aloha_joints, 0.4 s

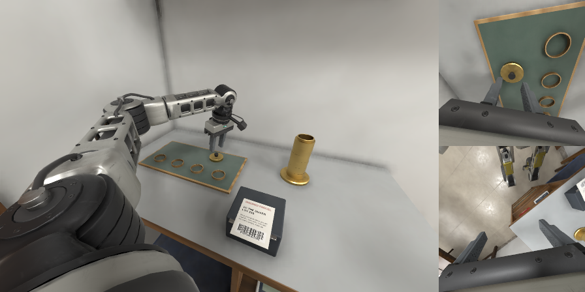R joints 123 41 -73 108 -51 115 -100, 306 -152 303, 0 0 -100, 0 100 0, 110. L joints 99 73 -95 82 -99 97 -75, 437 518 72, -2 19 -98, -99 -12 0, 40. Torso joints 389. Base. Head 52 29. Camera 96 71 388, 54 68 -49, 78 -62 0
[1.721, 1.276, -1.655, 1.430, -1.727, 1.687, -1.311, 0.36, 2.147, 0.708, -1.280, 1.881, -0.887, 2.009, -1.741, 1.00, 0.389, 0.000, 0.000, 0.000, 0.899, 0.512]

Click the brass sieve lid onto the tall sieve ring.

[1.679, 1.279, -1.665, 1.425, -1.731, 1.634, -1.309, 0.36, 2.147, 0.708, -1.280, 1.881, -0.887, 2.009, -1.741, 1.00, 0.389, 0.000, 0.000, 0.000, 0.898, 0.512]
